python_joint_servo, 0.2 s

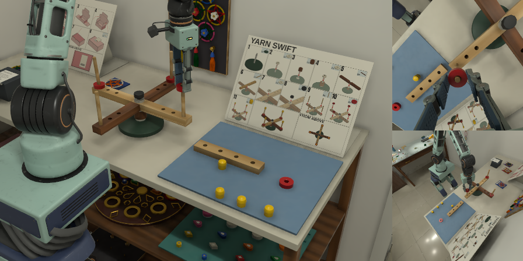R joints -21 24 -35 103 16 58 10, 497 -62 996, 1 0 -100, 51 86 0, 39. Torso joints 340. Base. Camera -554 -721 1610, 73 43 -54, 50 -86 0
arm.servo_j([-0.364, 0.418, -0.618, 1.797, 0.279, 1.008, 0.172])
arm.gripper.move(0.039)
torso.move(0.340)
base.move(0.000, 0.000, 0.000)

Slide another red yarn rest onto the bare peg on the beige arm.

arm.servo_j([-0.362, 0.420, -0.617, 1.799, 0.281, 1.004, 0.171])
arm.gripper.move(0.034)
